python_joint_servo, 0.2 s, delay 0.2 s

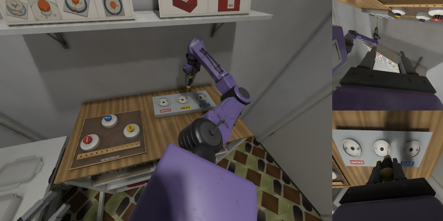R joints 112 114 91 86 -46 -141 -115, 243 -707 214, 0 0 -100, -64 -77 0, 30. L joints 79 73 76 122 14 -47 -103, 396 80 194, 0 -100 -6, 100 0 -1, 60. Torso joints 804. Base. Head -62 49. Camera 86 -70 647, 30 -58 -76, -89 -46 0
right.servo_j([1.948, 1.997, 1.583, 1.503, -0.799, -2.467, -2.010])
right.gripper.move(0.030)
left.servo_j([1.385, 1.282, 1.322, 2.123, 0.247, -0.828, -1.795])
left.gripper.move(0.060)
torso.move(0.804)
base.move(0.000, 0.000, 0.000)
head.move(-1.091, 0.856)

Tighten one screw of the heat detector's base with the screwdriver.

right.servo_j([1.953, 2.009, 1.573, 1.515, -0.805, -2.458, -2.016])
right.gripper.move(0.020)
left.servo_j([1.385, 1.281, 1.322, 2.123, 0.246, -0.827, -1.795])
